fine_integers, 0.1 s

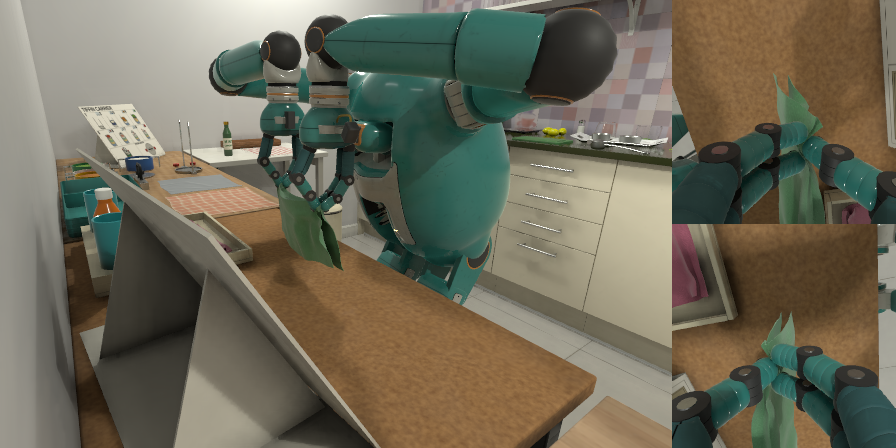R 379 45 970, 1 1 -100, -100 7 -1, 0, tips 0 -13 146, 12 -1 146, -12 -2 145. L 388 232 969, 1 -1 -100, 99 -14 1, 0, tips 0 21 143, 12 8 143, -12 8 142. Base. Camera 692 765 1138, -49 -81 -32, -86 51 1
37882,4525,97013,-21340,22915,27,0,0,-1303,14593,1152,-75,14583,-1151,-226,14544,38797,23243,96941,23564,20564,84,0,0,2124,14322,1152,786,14288,-1151,841,14226,0,0,0

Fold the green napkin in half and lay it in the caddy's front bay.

41672,414,97914,-21208,22770,-358,20,0,828,13521,1151,-1444,13870,-1152,-1473,13879,41996,19202,97842,22921,21083,312,0,0,1070,13927,1152,1417,13942,-1151,1312,13944,-1,-2,-1
